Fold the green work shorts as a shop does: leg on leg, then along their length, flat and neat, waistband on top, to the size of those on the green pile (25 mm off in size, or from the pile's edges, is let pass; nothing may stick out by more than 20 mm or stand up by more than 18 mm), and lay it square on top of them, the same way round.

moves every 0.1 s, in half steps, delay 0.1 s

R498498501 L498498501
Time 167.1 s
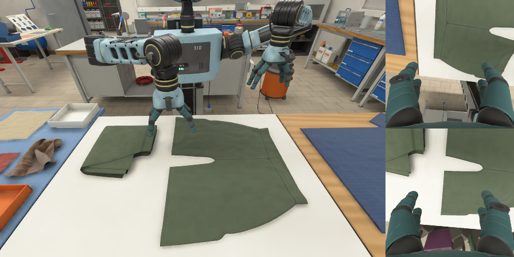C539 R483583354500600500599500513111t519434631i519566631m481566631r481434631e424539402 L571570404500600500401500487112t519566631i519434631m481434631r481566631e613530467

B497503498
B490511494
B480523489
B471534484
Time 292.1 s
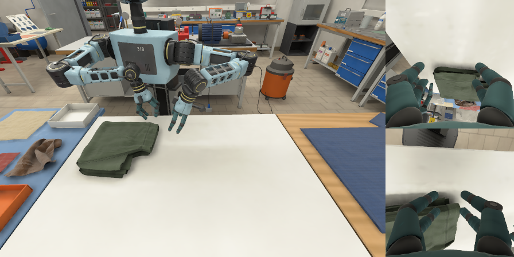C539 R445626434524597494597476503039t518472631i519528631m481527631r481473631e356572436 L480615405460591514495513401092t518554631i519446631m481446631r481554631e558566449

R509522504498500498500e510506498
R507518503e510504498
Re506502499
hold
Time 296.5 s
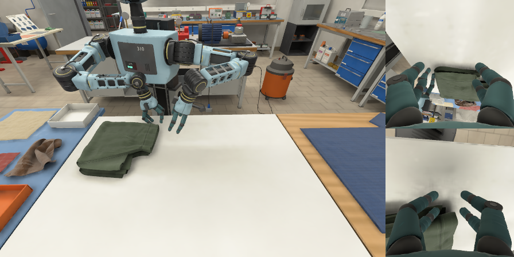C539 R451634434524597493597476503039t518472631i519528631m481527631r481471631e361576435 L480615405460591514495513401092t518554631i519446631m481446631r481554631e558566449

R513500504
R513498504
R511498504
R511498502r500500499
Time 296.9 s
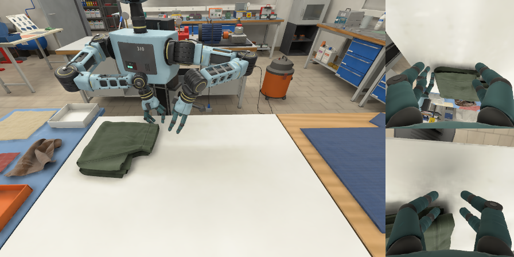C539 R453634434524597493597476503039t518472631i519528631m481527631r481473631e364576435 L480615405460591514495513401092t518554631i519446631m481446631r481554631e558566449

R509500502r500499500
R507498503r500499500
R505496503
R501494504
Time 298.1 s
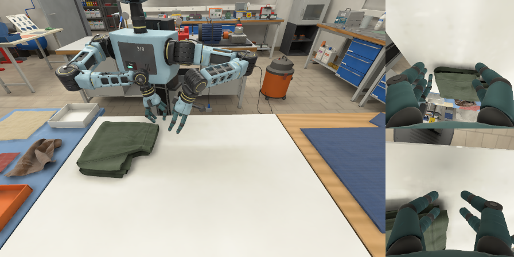C539 R455630435524597493597476503039t518472631i519528631m481527631r481472631e365574434 L480615405460591514495513401092t518554631i519446631m481446631r481554631e558566449

hold
hold
hold
hold
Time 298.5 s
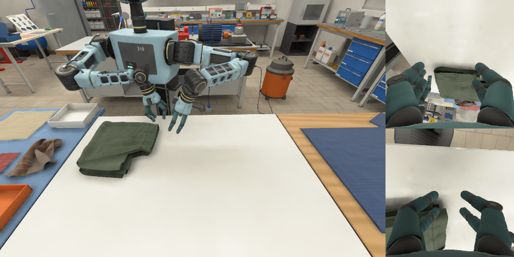C539 R455628435524597493597476503039t518472631i519528631m481527631r481472631e365574434 L480615405460591514495513401092t518554631i519446631m481446631r481554631e558566449

R494500503
R490500502
R484502501
R480502502
R476504501
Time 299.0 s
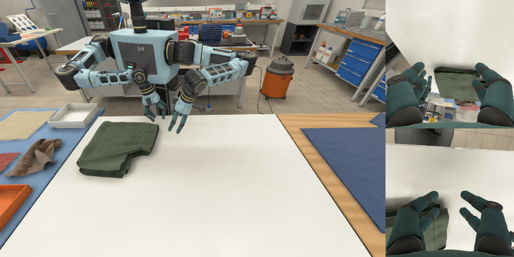C539 R453629435524597493597476503039t518472631i519528631m481527631r481472631e363574434 L480615405460591514495513401092t518554631i519446631m481446631r481554631e558566449

R474506501
R476508501
R476510501
R477514498
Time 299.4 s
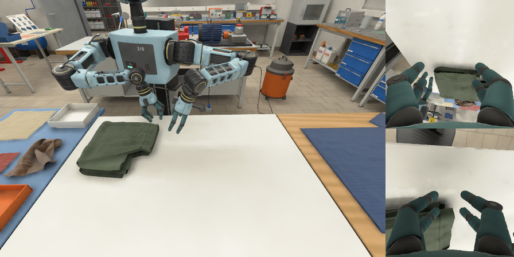C539 R450630435524597493597476503039t518472631i519528631m481527631r481472631e359574436 L480615405460591514495513401092t518554631i519446631m481446631r481554631e558566449

R481516498
R485518499
R490518500
R494516499e496500501
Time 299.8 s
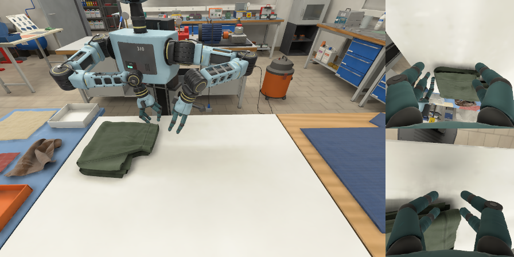C539 R447632434524597493597476503039t518472631i519528631m481527631r481472631e357575437 L480615405460591514495513401092t518554631i519446631m481446631r481554631e558566449

R496514499
R498512500
R500510502
R502506502
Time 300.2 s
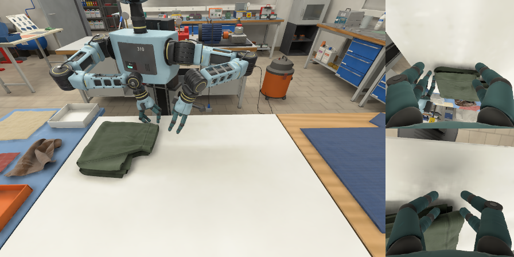C539 R446634434524597493597476503039t518472631i519528631m481527631r481472631e357575437 L480615405460591514495513401092t518554631i519446631m481446631r481554631e558566449

R504504501
R506502501
R509502502
R511500502
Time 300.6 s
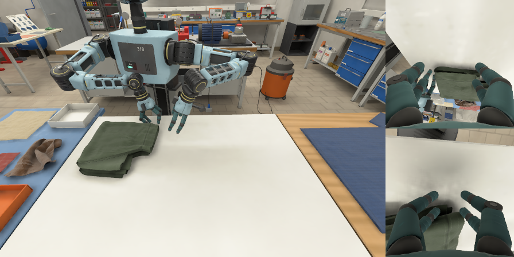C539 R447635433524597493597476503039t518472631i519528631m481527631r481472631e358575436 L480615405460591514495513401092t518554631i519446631m481446631r481554631e558566449

R513500504r500499500
R515500503
R515502503
R515502501
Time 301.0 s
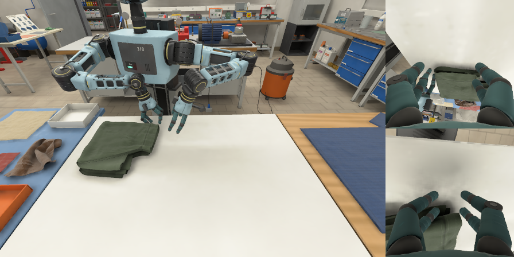C539 R449635434524597493597476503039t518472631i519528631m481527631r481471631e360576436 L480615405460591514495513401092t518554631i519446631m481446631r481554631e558566449

R513500502r500501500
R511500502
R509500502
Rr500502500
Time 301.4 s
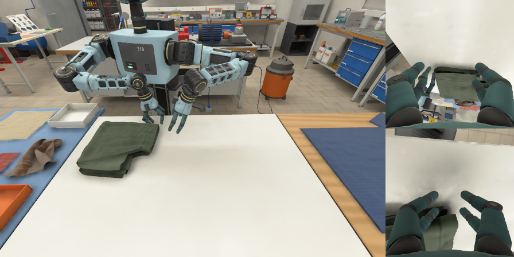C539 R451635434524597493597476503039t518472631i519528631m481527631r481471631e362576435 L480615405460591514495513401092t518554631i519446631m481446631r481554631e558566449

hold
hold
hold
R502500502
R504500501
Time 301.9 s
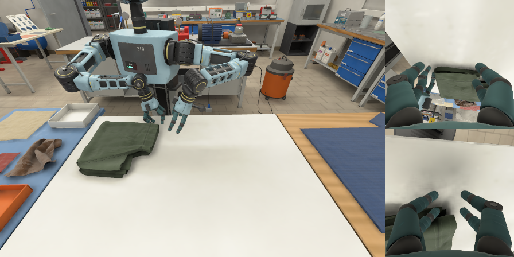C539 R452636434524597493597476503039t518472631i519528631m481527631r481472631e362576435 L480615405460591514495513401092t518554631i519446631m481446631r481554631e558566449

R507500503
R507500503
R507500503
R507498503
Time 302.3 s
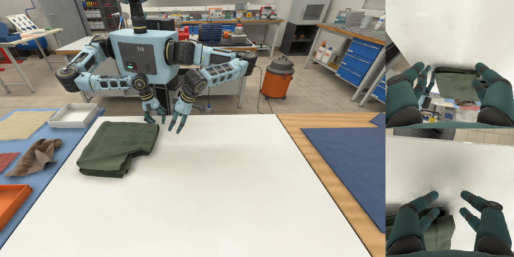C539 R453636434524597493597476503039t518472631i519528631m481527631r481472631e363576435 L480615405460591514495513401092t518554631i519446631m481446631r481554631e558566449

R505496503
R503492504
R501490506
R499486506
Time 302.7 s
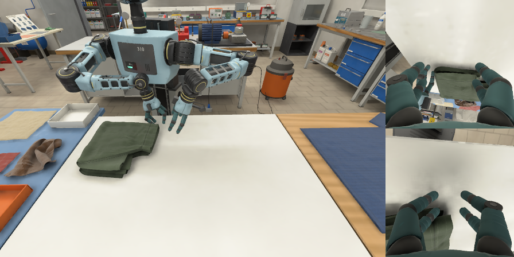C539 R454635434524597493597476503039t518472631i519528631m481527631r481472631e364576435 L480615405460591514495513401092t518554631i519446631m481446631r481554631e558566449

R499484506
R497482507
R497480507r500499500
R497476507
